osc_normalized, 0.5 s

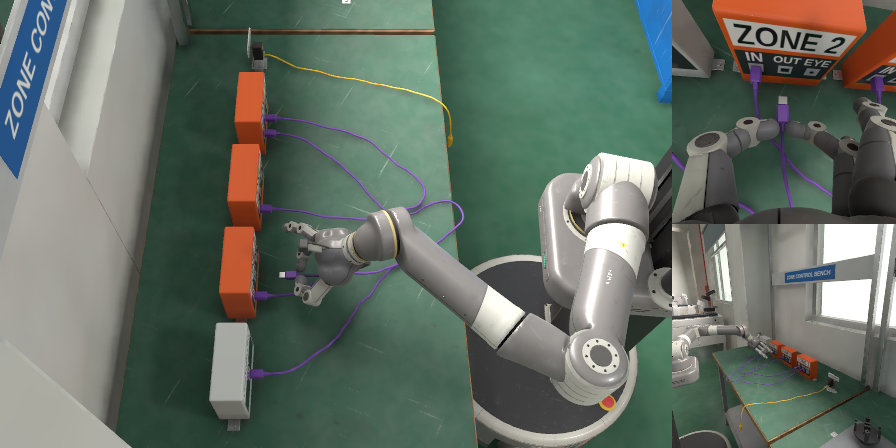R 668 152 915, 63 -4 -78, 6 -99 10, 8, tips 0 -18 159, 30 98 175, 0 13 161, -30 97 175. Camera 547 765 2192, 4 -50 -87, -100 -8 1

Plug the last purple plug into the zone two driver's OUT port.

[0.199, -0.003, -0.059, 0.005, 0.004, -0.021, 1.00, 0.000, 0.000, 0.000, 0.000, -0.009, 0.001, 0.000, -0.006, -0.006, 0.000, -0.007, 0.004]
